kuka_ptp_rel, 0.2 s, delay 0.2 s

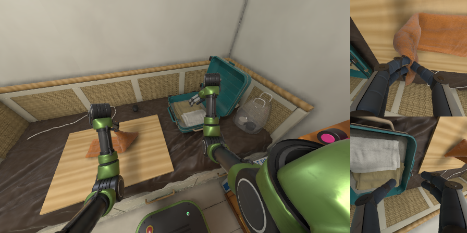R joints 17 39 98 -8 -110 -116, 668 -349 266, 29 42 -86, -27 90 35, 52, tips 0 -35 145, 12 34 147, -12 34 147. L joints -5 31 102 -30 -109 -104, 661 195 203, 29 -23 -93, 20 97 -17, 0, tips 0 11 145, 12 -3 146, -12 -6 146. Torso joints 308. Base. Head -18 46. Camera 111 -26 793, 66 -21 -72, -31 -95 0

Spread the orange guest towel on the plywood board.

R: GRIP(52.0)
L: PTP_REL {A1 4.33, A2 1.19, A3 -3.61, A4 5.08, A5 1.20, A6 -2.03}
